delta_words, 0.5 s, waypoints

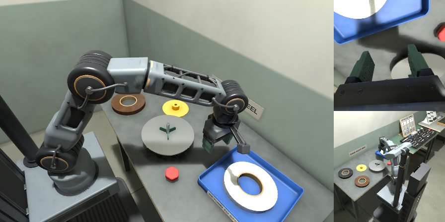R 173 483 385, 0 100 -1, -86 0 -50, 66. Base. Camera 1421, 1 67 74, 100 -2 0

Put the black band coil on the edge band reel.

R left 86 up 20 away 176 tipaway 0 B500500500
